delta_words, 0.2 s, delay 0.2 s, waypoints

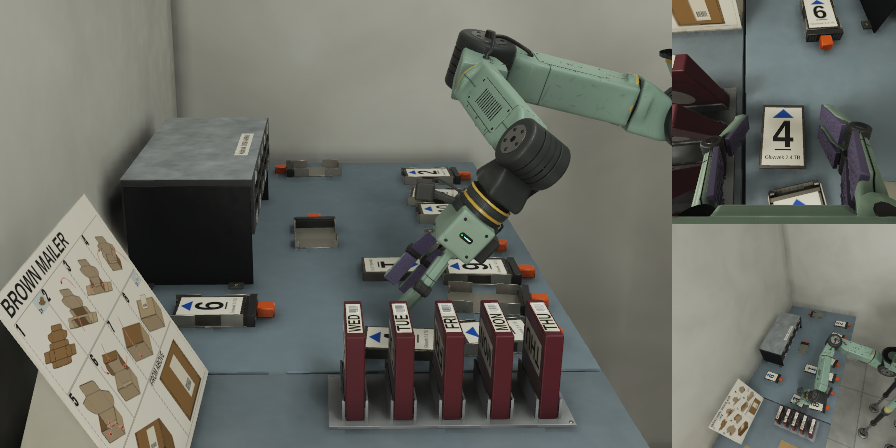R 86 469 1110, -63 77 5, 8 -1 100, 81. Base. Camera 549, 0 32 95, 100 0 0

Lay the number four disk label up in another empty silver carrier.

R left 5 down 15 near 1 cw 1 tipleft 1 B500500500
